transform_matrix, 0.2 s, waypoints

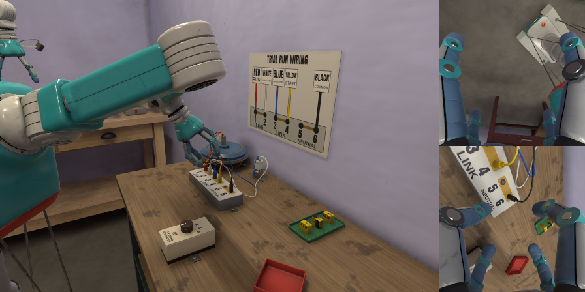R 292 -539 168, 13 -51 -85, -55 -75 37, 66, tips 0 -40 123, 40 0 123, 0 40 123, -40 0 123. L 396 137 371, 0 0 -100, 0 -100 0, 126, tips 0 73 123, 73 0 123, 0 -73 123, -73 0 123. Base. Camera -414 -681 443, 93 14 -33, 14 -99 -1
right matrix: 0.827 -0.545 0.133 0.292 -0.415 -0.754 -0.509 -0.539 0.378 0.366 -0.851 0.168; gripper: 0.066; thumb: 0.000 -0.040 0.123; index: 0.040 0.000 0.123; middle: 0.000 0.040 0.123; ring: -0.040 0.000 0.123
left matrix: 1.000 0.000 -0.002 0.396 0.000 -1.000 0.000 0.137 -0.002 0.000 -1.000 0.371; gripper: 0.126; thumb: 0.000 0.073 0.123; index: 0.073 0.000 0.123; middle: 0.000 -0.073 0.123; ring: -0.073 0.000 0.123
base: 0.000 0.000 0.000

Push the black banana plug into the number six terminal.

right matrix: 0.831 -0.545 0.112 0.291 -0.447 -0.773 -0.451 -0.535 0.333 0.324 -0.886 0.192; thumb: 0.000 -0.039 0.123
left matrix: 1.000 0.000 -0.001 0.397 0.000 -1.000 -0.001 0.137 -0.001 0.001 -1.000 0.371
